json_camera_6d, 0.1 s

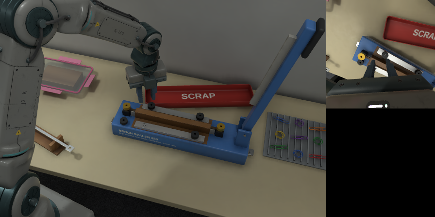R -51 -37 1131, -2 66 75, 95 -23 23, 30. Base. Camera 951, 2 -66 -75
{"arm": {"position": [-0.051, -0.037, 1.131], "rotation": [-0.326, -0.711, 0.623, 0.945, -0.233, 0.229], "gripper": 0.030}, "base": [0.000, 0.000, 0.000]}

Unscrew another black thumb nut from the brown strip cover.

{"arm": {"position": [-0.045, -0.040, 1.134], "rotation": [0.156, -0.739, 0.655, 0.988, 0.123, -0.097], "gripper": 0.030}, "base": [0.000, 0.000, 0.000]}
